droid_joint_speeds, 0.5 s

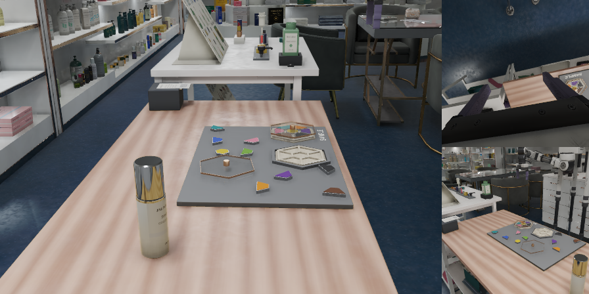R joints 87 100 -75 117 -74 98 -148, 611 -189 290, 0 0 -100, 0 100 0, 110. Torso joints 631. Base. Camera 942 1490 479, 10 -93 -35, -100 -9 -2

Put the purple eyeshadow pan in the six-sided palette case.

[-0.01, 0.00, -0.01, -0.01, -0.01, 0.00, 0.00, 0.00, 0.000, 0.034, 0.003, 0.057]
